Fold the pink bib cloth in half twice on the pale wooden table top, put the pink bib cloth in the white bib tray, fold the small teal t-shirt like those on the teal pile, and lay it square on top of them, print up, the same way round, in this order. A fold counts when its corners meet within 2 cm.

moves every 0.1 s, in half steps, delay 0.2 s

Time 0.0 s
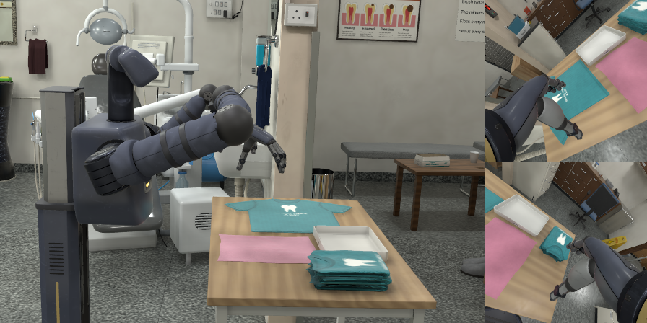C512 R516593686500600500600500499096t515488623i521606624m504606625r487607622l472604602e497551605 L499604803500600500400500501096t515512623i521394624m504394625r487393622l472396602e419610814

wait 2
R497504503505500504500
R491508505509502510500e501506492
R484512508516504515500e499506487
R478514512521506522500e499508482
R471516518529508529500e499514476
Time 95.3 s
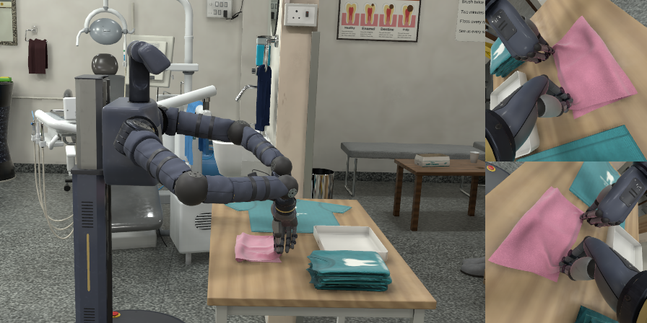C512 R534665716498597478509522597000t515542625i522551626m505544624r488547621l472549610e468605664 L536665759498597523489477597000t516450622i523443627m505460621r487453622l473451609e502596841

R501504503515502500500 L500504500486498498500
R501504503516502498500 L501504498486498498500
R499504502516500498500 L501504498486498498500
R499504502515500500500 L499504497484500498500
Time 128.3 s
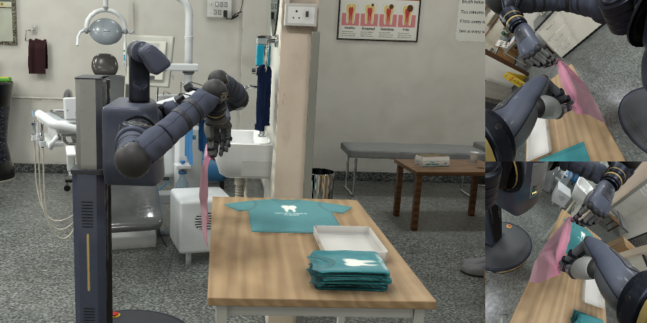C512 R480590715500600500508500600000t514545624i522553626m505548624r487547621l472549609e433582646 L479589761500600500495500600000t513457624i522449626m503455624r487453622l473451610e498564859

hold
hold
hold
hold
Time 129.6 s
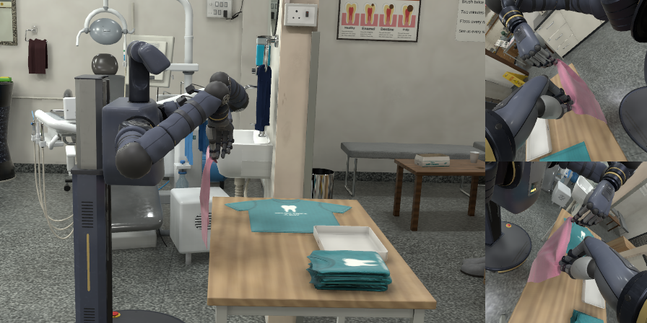C512 R484592715500600500508500600000t514545624i522553627m505548624r487547621l472549609e434583646 L482592761500600500495500600000t513457624i522449626m503455624r487453622l473451610e498567860

R533530498 L534532501
R535532499 L534532501
R534532501 L534532501
R532532500e514502502 L534532501
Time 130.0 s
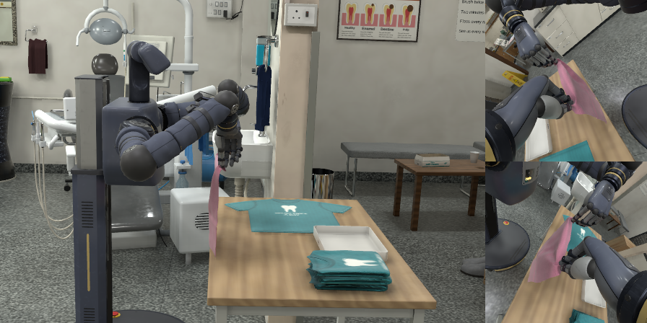C512 R491599715499600500508500600000t514545624i522553626m505548624r487547621l472549609e438585647 L490599760500600500495500600000t513457624i522449626m503455624r487453622l473451610e499573861

R532534500 L534532501
R532532500 L532534500
R532532500 L532534500
R533532498 L532532500
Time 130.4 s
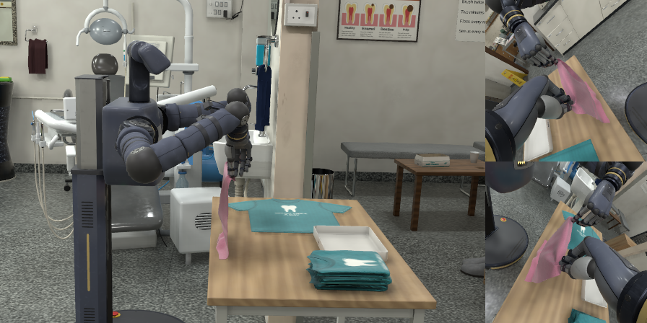C512 R498607715499600500508500600000t514545624i522553626m505548624r487547621l472549609e441587648 L497606761500600500495500600000t513457624i522449626m503455624r487453622l473451610e499578862

R532534500 L534532501
R532534500 L534534501e500514500
R532532500 L532534500
R532532500 L532532500
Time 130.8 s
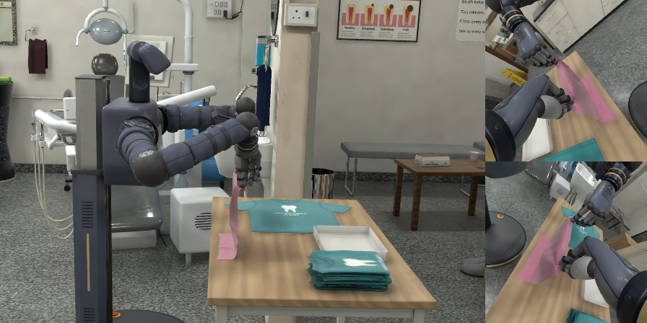C512 R505614715499600500508500600000t514545624i522553626m505548624r487547621l472549609e446590649 L505614760499600500495500600000t513457624i522449626m503455624r487453622l473451610e500583862

R532532500 L532532500
R532532500 L532532500
R532532500 L534532501
R533534498 L534534501
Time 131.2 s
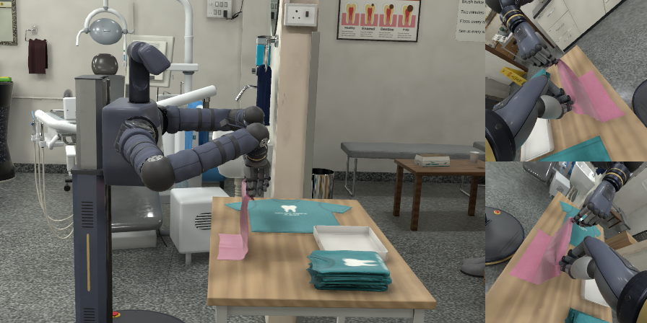C512 R513621715499600500508500600000t514545624i522553626m505548624r487547621l472549609e451593651 L512621760499600500495500600000t513457624i522449626m503455624r487453622l473451610e500587861

R534532501 L532534500
R534532501 L534532501
R532532500 L534532501
R532532500 L534532501
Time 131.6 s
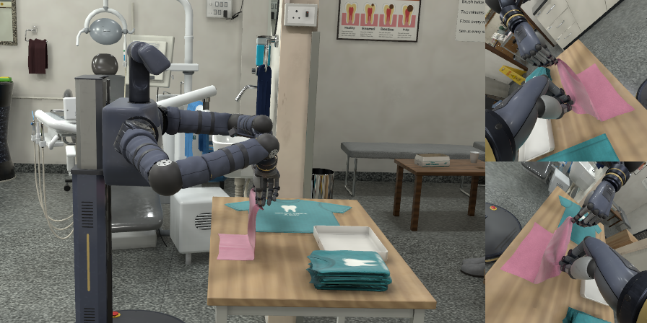C512 R520629715499600500508500600000t514545624i522553626m505548624r487547621l472549609e456596654 L520629760499600500496500600000t513457624i522449626m503455624r487453622l473451610e500592860

R535532499 L534532501
R534530501e522510515 L535530499
R534530501e524508516 L535530499
R535532499e522508515 L534532501
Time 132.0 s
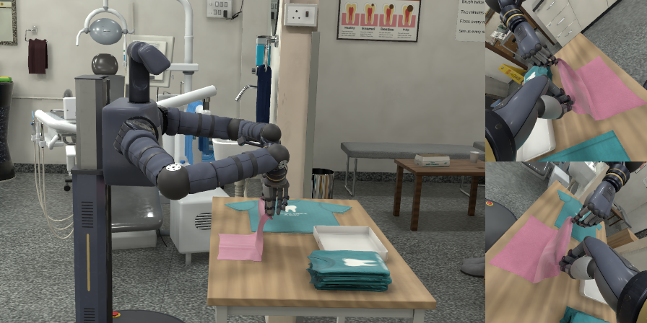C512 R528636715499600500508500600000t514545624i522553626m505548624r487547621l472549609e461599657 L527636760499600500496500600000t513457624i522449626m503455624r487453622l473451610e500596857

R534532501 L534532501
R534530501 L534532501
R532530500 L534530501
R535530499 L534530501
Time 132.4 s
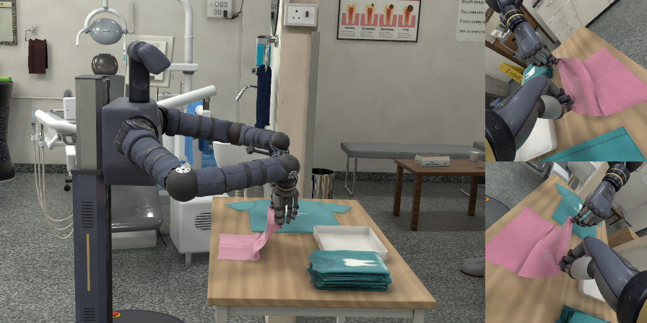C512 R536643715499600500508500600000t514545624i522553626m505548624r487547621l472549609e466602661 L535643760499600500496500600000t513457624i522449626m503455624r487453622l473451610e500600854

R535532499 L534530501
R534532501 L535532499
R534530501 L537532500
R535530499 L534530501
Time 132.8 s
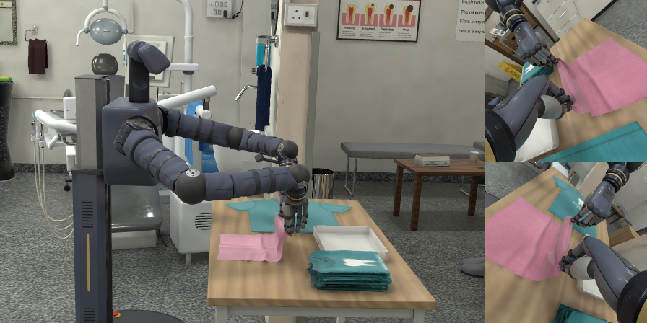C512 R543650715499600500508500600000t514545624i522553626m505548624r487547621l472549609e472605667 L543650760499600500496500600000t513457624i522449626m503455624r487453622l473451610e500603848

R535530499 L534530501e501504472
R534530501 L535530499
R532526500 L532526500
R526522500 L528522501
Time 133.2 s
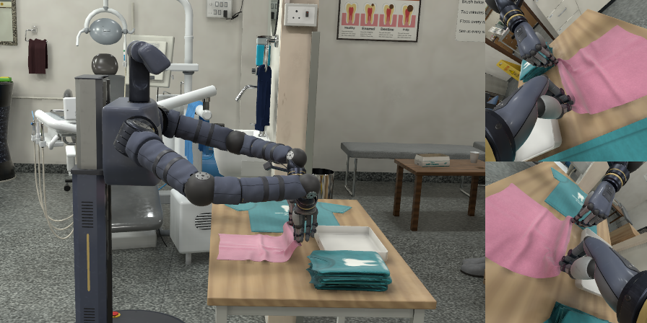C512 R551657715499600501508500600000t514545624i522553626m505548624r487547621l472549609e478608674 L551657760499600500496500600000t513457624i522449626m503455624r487453622l473451610e500605841

R520516499 L521518502
R515512500 L513512501
L506504500
L503500499
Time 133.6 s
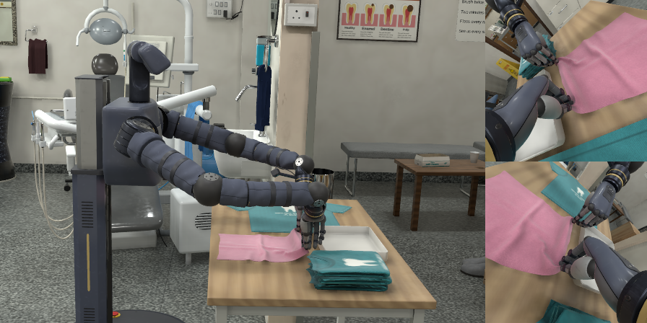C512 R557662715499600501508499600000t514545624i522553626m505548624r487547621l472549609e482609679 L556662761499600500496500600000t513457624i522449626m503455624r487453622l473451610e499606835

hold
hold
hold
hold
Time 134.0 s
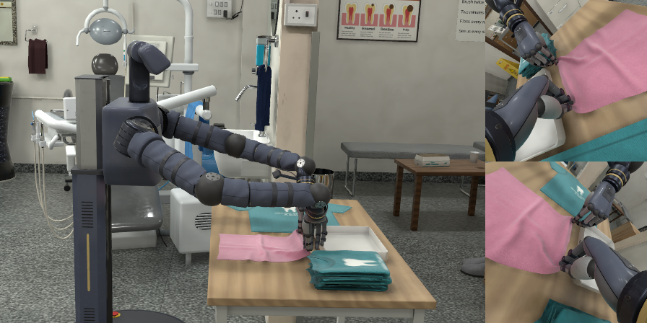C512 R557662715500600500508500600000t514545624i522553626m505548624r487547621l472549609e482609679 L557662760499600500496500600000t513457624i522449626m503455624r487453622l473451610e499606835

R501500498t505529484i497478490m500495496r500502500l500502500 L501500503t506469484i497519491m502505497r500498500l499499500
Rt503511494i499496498m500505499r500508501l499508501 L500500504t504488493i499504497m501495499r499490501l498492501
R499500497t501488499i499509499m499514501r499520502l499519501 Lt502510499i499488499m500482501r499485501l498483501
R500500496t501479501i499514499m499516501r500516500l500520500 L500500504t502519501i499484501m499480501r500482501l500484500
R500498496t501476501i499516499m499512501r501509499l501514499 L498500504t502522502i499483499m500484502r501489499l501486499
R501498498t500485501i500510499m500509500r501507499 L498498504t500514501i499490499m501491500r501492499
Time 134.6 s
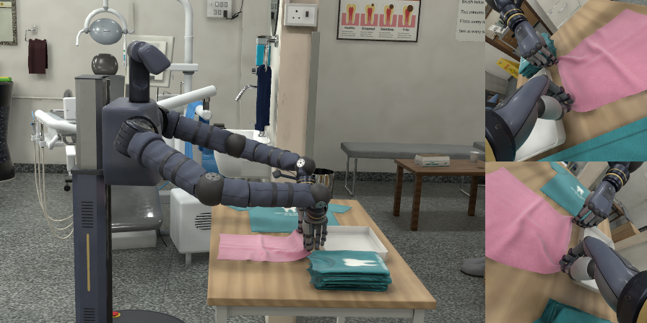C512 R557662715500600500508500600000t515542623i522558626m505556624r487560623l471561610e482609679 L557662761499600500496500600000t514459622i522443625m503444624r487442623l471439611e499606835

R499500497t500496500l501502500 Lt500504500i500497499m501496500l501495499
R500500496i500499500 L498498504r500497500
L498500504
R501498498
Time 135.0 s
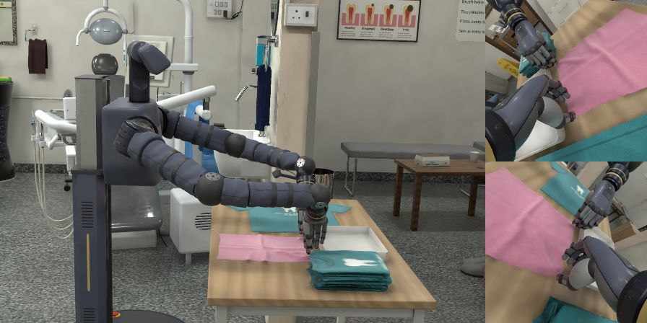C512 R557662714500600500508500600031t515523624i521570625m504568625r488569622l472571609e482609679 L557662762499600500496500600030t515476624i521430625m504431625r488432622l472429609e499606836

L501500503
hold
R498500499
hold
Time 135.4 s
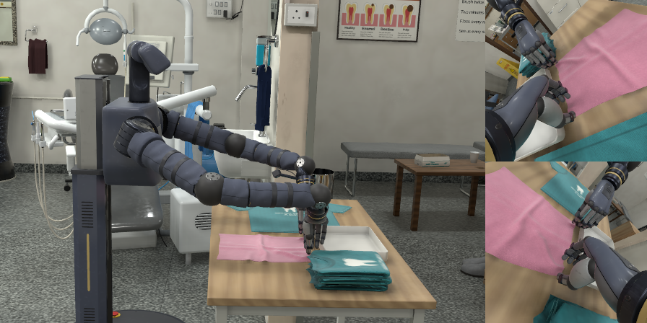C512 R557662713500600500508500600029t515524624i521569626m504568625r488570622l472571609e482608679 L557662762499600500496500600030t515476624i521431625m504431625r487431622l473428609e499606837

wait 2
R500496500 L499496502
R499492497 L499492502
R499486497 L498486504
R497482497 L496482505
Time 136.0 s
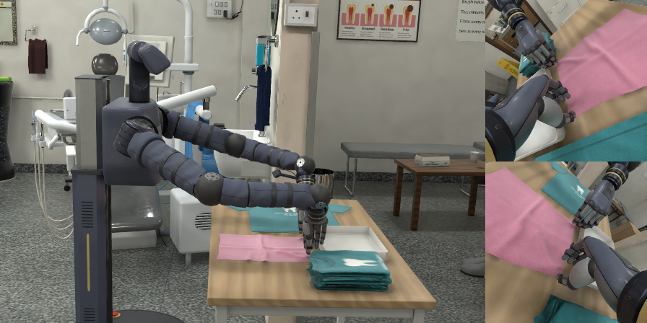C512 R557662713500600500508500600029t515524624i521569626m504568625r488570622l472571609e482608678 L557662763499600500496500600030t515476624i521431625m504431625r487431622l473428609e499606837

R496482494501502498500 L495482507498500499500
R496484494503504499500 L494486509496496498500
R494486493509508499500 L496488509492490499500
R495488491514514497500 L496492509486486498500
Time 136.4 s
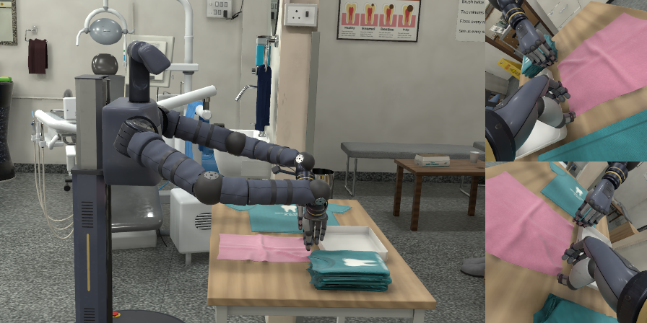C512 R557658712501600501509499600029t515524624i521569626m504568625r488570622l472571609e481607676 L556658764500600499495501600030t515476624i521431625m504431625r487431622l473428609e500605842

R494490489515516495500 L495494511484482498500
R493490491516516498500e470502473 L494492510484482496500
R493492491516518498500 L494494510484482496500e489510549
R493494491515518495500 L495496511484482498500
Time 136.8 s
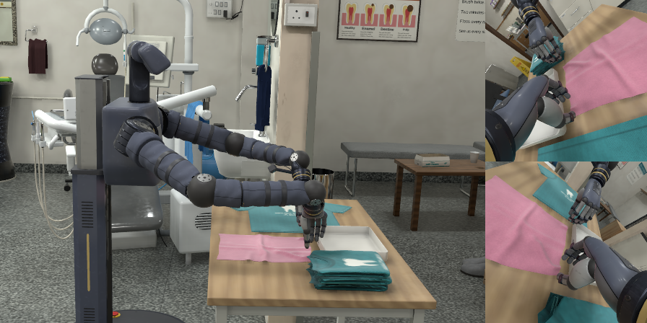C512 R556655710503599510519489598029t515524624i521569626m504568625r488570622l472571609e475608671 L556656765503599489484511598030t515476624i521431625m504431625r487431622l473428609e498609853

R495496491514514497500 L495498511486484498500
R495498491512512498500 L494500509488488497500
R496500494510510497500 L497498507492490499500
R495500496507506499500 L498500506494492500500
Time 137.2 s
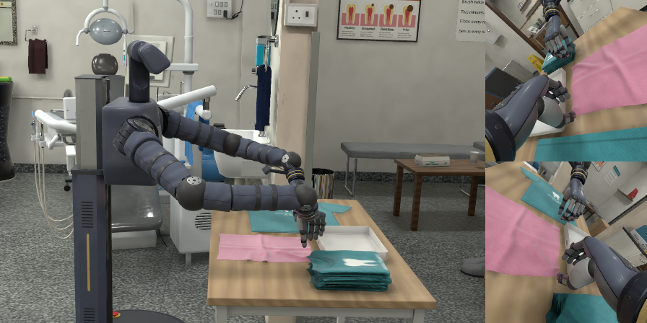C512 R554654709507598521530478593029t515524624i521569626m504568625r488570622l472571609e469610666 L555655767507598479472522593030t515476624i521431625m504431625r487431622l473428609e495611861

R498500499504504500500
R500500500
hold
hold
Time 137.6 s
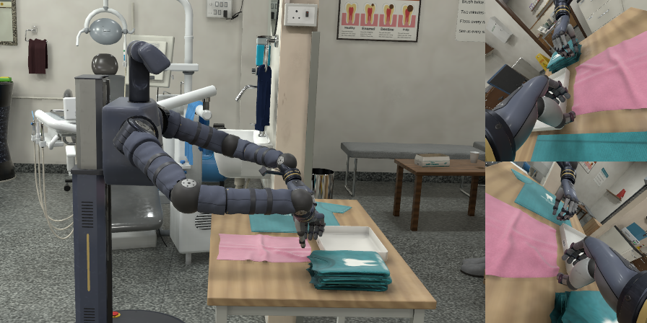C512 R554654708509596525534474590029t515524624i521569626m504568625r488570622l472571609e467611665 L554655768509597476468526591030t515476624i521431625m504431625r487431622l473428609e494612863

R496498500498504499500t500496500i500504500m500505500r500504500l500504500 L494498500500496500500t500504500i500496500m500496500r500495500l500496500
R491498501497508501500t500494500i500506500m500507500r500506500l500506500 L489496500502492501500t500506500i500494500m500494500r500494500l500494500
R485496500497512503500 L486494498503486503500
R480496502497518503500 L480494496505482504500
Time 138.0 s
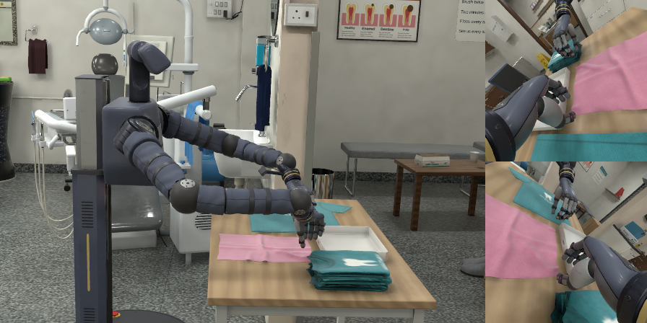C512 R553654708509597523537475590036t515522624i521572626m504572625r488573622l472575610e465610663 L553655768509597477465525590036t515478624i521428625m504428625r487427622l473425609e494611864

R476496501494522504500 L475496498507478505500r500499500
R473496502494524504500 L473496498507476505500
R473496502494526504500 L471496497505474504500e501488507
R473496502494526504500 L471496497505474504500
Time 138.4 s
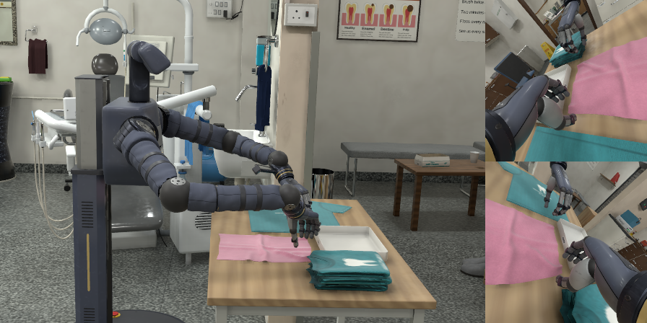C512 R548653708510598518551480583042t515519624i521575626m504575625r488576622l472577609e458607658 L548654768509598482450520584041t515481624i521425625m504425625r487425622l473422609e494608867

R475498503494526504500 L474496496507474505500
R475498503495524507500 L474500496507472505500
R475498503495524507500 L476500497507472505500
R475498503494526504500 L476498497506474507500
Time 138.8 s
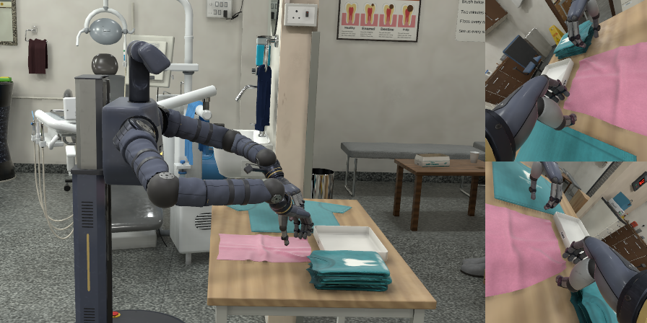C512 R542653709509599511567485572042t515519624i521575626m504575625r488576622l472577609e451603653 L542654767509599488433515573041t515481624i521425625m504425625r487424622l473422609e494608867

R475498503494526504500 L474498494507474505500
R475500503496526505500 L476500497507474505500
R477502504496526505500 L476502497505474504500
R475506503498526506500 L474504496502474505500e504506480
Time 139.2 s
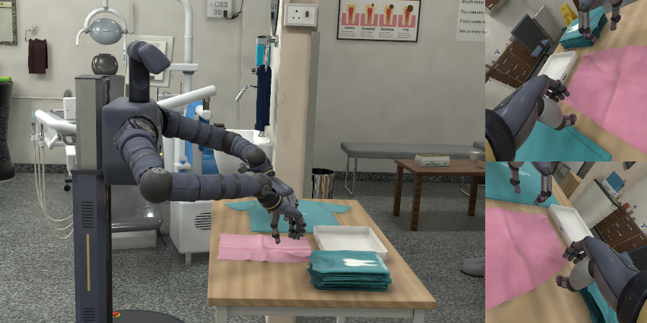C512 R537652709507600506581491558042t515519624i521575626m504575625r488576622l472577609e447599651 L537653767507600494419509558041t515481624i521425625m504425625r487424622l473422609e495610863

R474508505498526504500 L474508496502474505500e505506478
R472512504498526504500 L474510496503474503500
R474514505498526506500 L474512496503472503500
R476516505498526506500 L474516496502472505500
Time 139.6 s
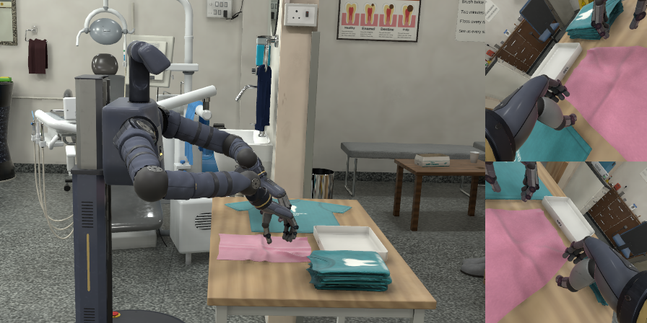C512 R531654709505600503591494541042t515519624i521575626m504575625r488576622l472577609e443599650 L531655766505600497409506540041t515481624i521425625m504425625r487424622l473422609e495612858

R478520506498526504500 L478520495502474505500
R481522505498526504500 L480520496502474505500
R486524503498526504500 L484522496502474505500
R489526500498522504500e509510506 L488526497501478503500
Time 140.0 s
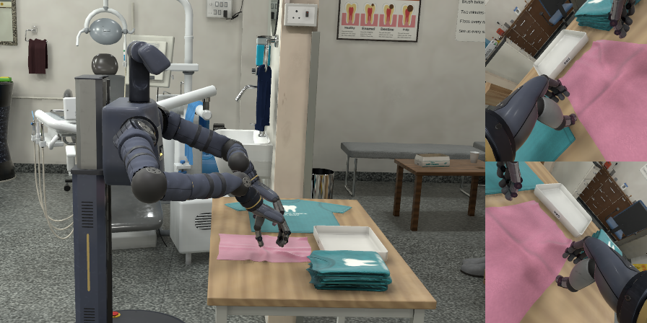C512 R526659710502600501598498522042t515519624i521575626m504575625r488576622l472577609e443600650 L526659765502600499402502520041t515481624i521425625m504425625r487424622l473422609e495616852

R493530501498512504500e507506503 L493530497502488501500
R496532500 L494532498
R497528501500500500500 L496528498
R497520501 L498522499
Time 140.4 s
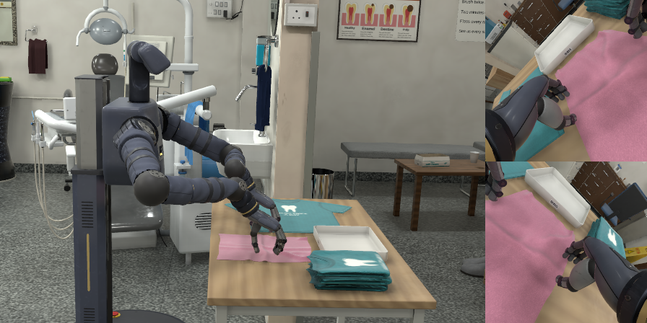C512 R524665710500600500599500511042t515519624i521575626m504575625r488576622l472577609e444602651 L524665765500600500400500510041t515481624i521425625m504425625r487424622l473422609e494620848

R500510500
R500504500 L499502502
hold
hold
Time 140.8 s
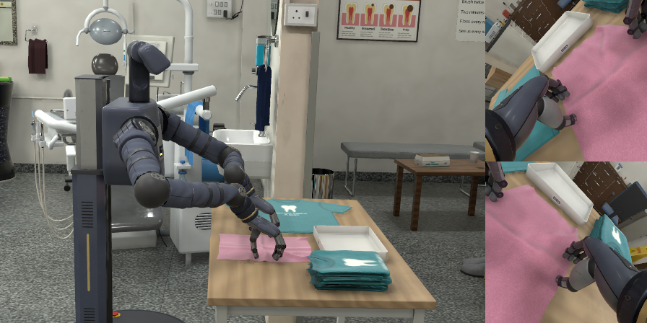C512 R524668711500600500599500512042t515519624i521575626m504575625r488576622l472577609e444603651 L524668764500600500401500510041t515481624i521425625m504425625r487424622l473422609e493622848

R500502500 L500502500
R500506500 L500504500
R500508500 L500506500
R500506500 L500506500e502496501
hold
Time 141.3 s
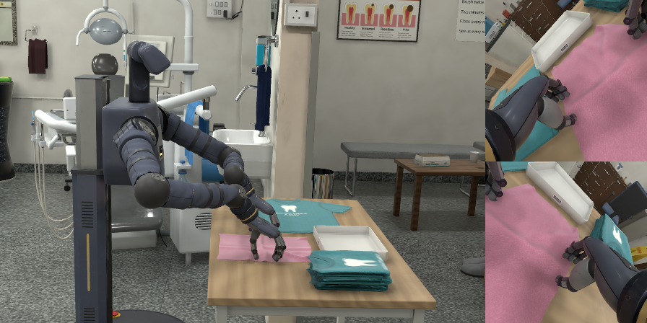C512 R524669711500600500599500512042t515518624i521575626m504575625r488576622l472577609e444604651 L524669765500600500401500510041t515482624i521425625m504425625r487424622l473422609e493622848

hold
Rt500504501i500495500m500497501r500495500l500497500 Lt500496500i500504500m500504500r500505500l500505500
Rt500505501m500496501l500496500 Lt500495500m500505500l500506500
Rt500505500i500494500m500496500r500495500 Li500505500r500505500
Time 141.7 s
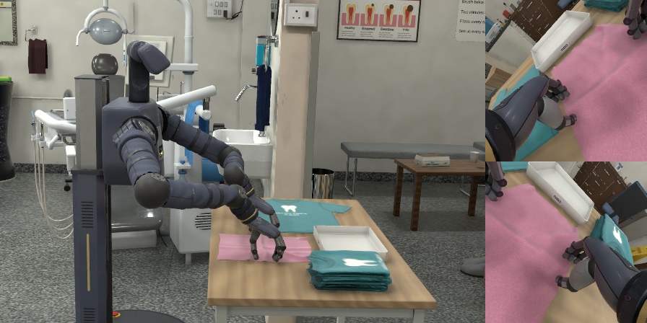C512 R524669711500600500599500512041t515519624i521574626m504575625r488575622l472577609e444604651 L524669765500600500401500510041t515481624i521425625m504426625r487425622l473423609e493621848

Rt500507500i500494500m500494500r500495500l500496500 Lt500496500i500505500m500505500r500505500l500505500
Rt500507500i500494500m500494500r500495500l500495500 Lt500496500m500505500r500505500l500505500
Rt500506500i500494500r500495500 Lt500496500i500505500m500505500r500505500l500505500
Rt501507500i500494500m500494500r500495500l500495500 Lt500495500i500505500m500505500r500505500l500505500
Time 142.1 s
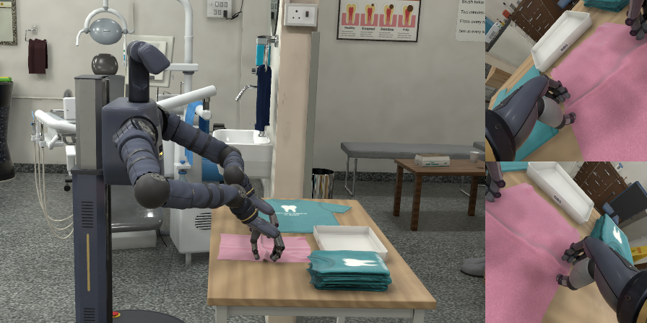C512 R524669711500600500599500512029t514523625i521566626m504568626r488568622l472571609e444604651 L523669765500600500401500510030t515477624i521431625m504432625r487432622l473431609e493621848

Rt501508499i500494500m500494500r500495500l500495500 Lt500495500i500505500m500505500r500505500l500505500
Ri500494500m500494500r500494500l500494500 Lt500495500i500505500m500505500r500505500l500505500
Rt500507500i500494500m500494500r500494500l500494500 Lt500495500i500505500m500505500r500506500l500504500
Rt500505500i500494500m500494500r500494500l500494500 Lt501494500i500505500m500505500r500506500l500504500
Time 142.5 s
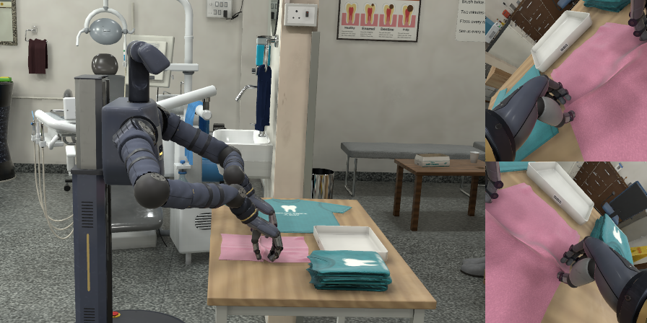C512 R524669711500600500599500512016t515530625i521559626m504562626r488561622l472565610e444604651 L523669764500600500401500510020t514473625i521437625m504438625r487438622l473437609e493621848

Rt500505500i500494500m500494500r500494500l500494500 Lt501494500i500505500m500505500r500506500l500504500
Rt500507499i500493499m500494499r500494500l501494500 Lt500494500i500505500m500505500r500506500l500504500
Rt500507499i500493498m500494499r500494500l501494500 Lt500494500i500505500m500505500r500506500l500504500
Rt500507500m500495500r500494500l500494500 Lt500493500i500506500m500505500r500506500l500505500
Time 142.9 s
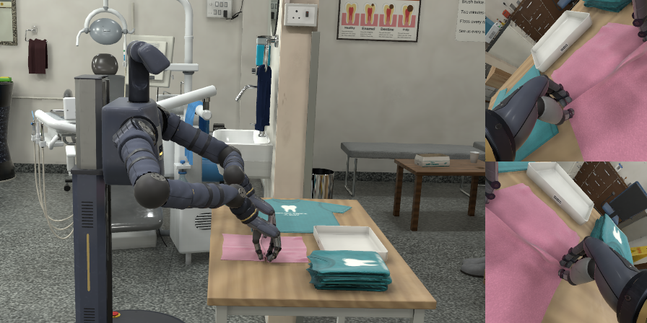C512 R524669711500600500599500512004t515534625i521552626m504555626r488554622l472557610e444604651 L523669764500600500401500510009t515468625i521443626m504444625r487446622l473442609e493621848

Rt500502500m500495500r500495499l500494500 Lt500492500i500506500m500506500r500506500l500505500
Rm500494499l500495499 Lt500493499i500506499m500506499l500505500
Rt501513496i499496499m500496498 Lt500497498i500506498m500507499l500505500
Rt503527490i498489496m500493496r500499500 Lt502480493i499509497m501506497
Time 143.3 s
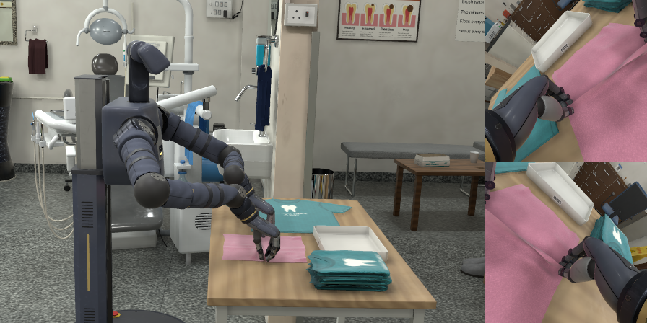C512 R524669711501600500599499512001t515535626i522550625m504551627r488548621l472550610e444604651 L524668764500600500401500510002t515465626i521449626m504448626r487453622l473447609e493621848

Rt505539482i498482492m501490494 Lt503467487i498514494m501507496
Rt506541479i498480490m501489493 L501506498t505457479i497519491m501509494
Rm501488493 Li498519490
Ri499480490 L502506501i499521490
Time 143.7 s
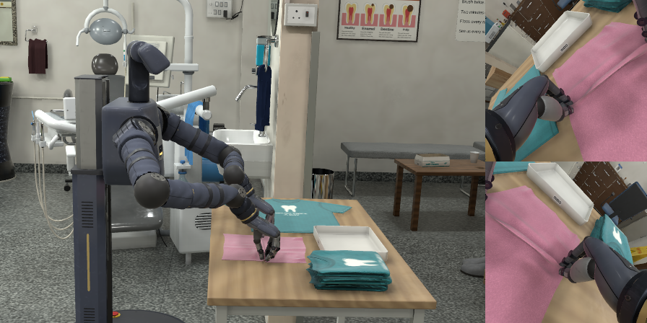C512 R524669711501600500599499512000t514537625i520549625m505552626r488547621l472549609e444604651 L523669764500600500401500510000t514463625i520450626m503450626r487453622l473451609e493621848

Lt505459479
hold
L501506503m503509495
hold
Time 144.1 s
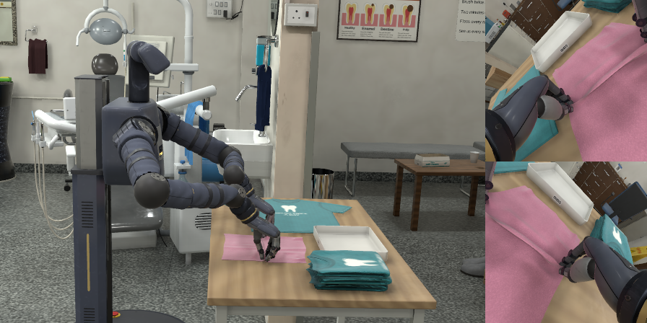C512 R524669711501600500599499512000t515537625i521550625m506553626r488547621l472549609e444604651 L524669764500600500401500510000t515461625i521449626m502452624r487453622l473451609e493621848

hold
Li497523489m499510495
hold
hold
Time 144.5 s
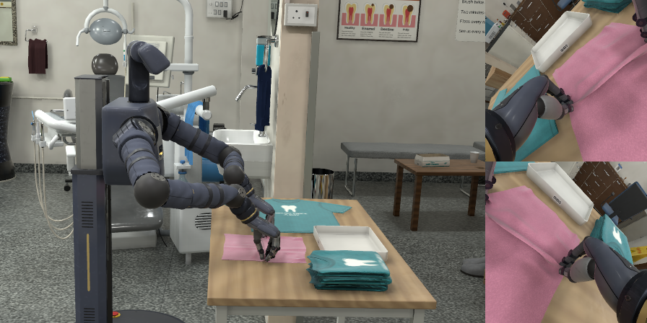C512 R524669711501600500599499512000t515537625i521550625m506553626r488547621l472549609e444604651 L524669764500600500401500510000t516460625i521449626m505451625r487453622l473451609e493621848

Lt504461479
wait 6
R498504499
R498500499
R501498498
R501496498
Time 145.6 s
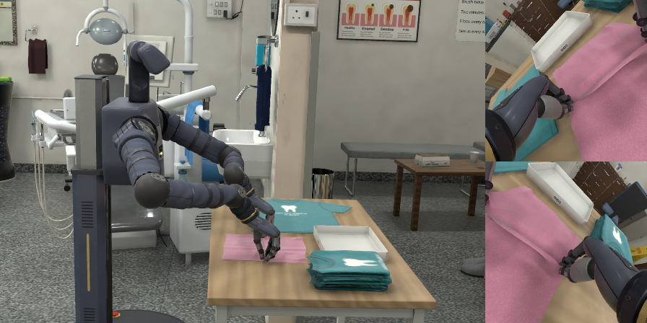C512 R524668711501600500599500512000t515537625i521550625m506553626r488547621l472549609e444604651 L524669764500600500401500510000t516459625i522448626m503454624r487453622l473451609e493621848

hold
hold
hold
hold
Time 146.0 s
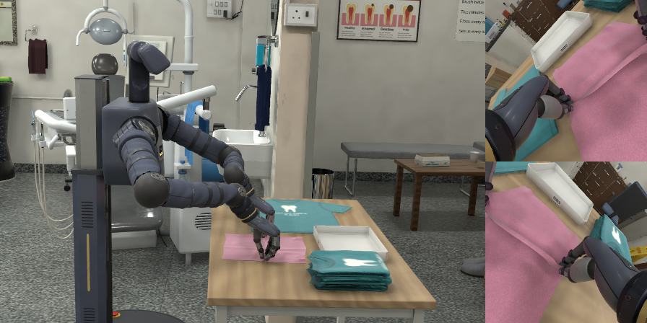C512 R524668710500600500599500512000t515538625i521550625m506553626r488547621l472549609e444603651 L524669764500600500401500510000t516459625i522448626m503454624r487453622l473451609e493621848

hold
Rt505536482i498482491m499489494r500501500l500501501
R497500501t503521491i499493496m499497496r499507501l499506501
R496500500t501502498i500507500m498505499r499514501l499512501
R496502500t500494499i500513501m498508499r500510500l500512500
R496502500t501492500i500510500m499507500r501508499
R496500500l501505499
Rt500497500i500501499m500501500r500503500
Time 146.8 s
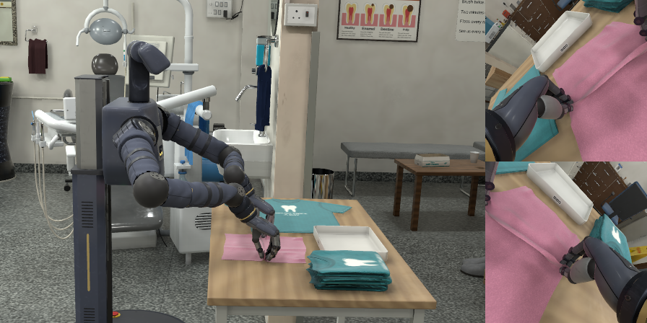C512 R523668711500600500599500512007t515537624i521559626m504559625r487558622l472560610e443603651 L524669764500600500401500510000t516459625i522448626m503454624r487453622l473451609e493621848

Ri500499500
Rt500501500
hold
hold
hold
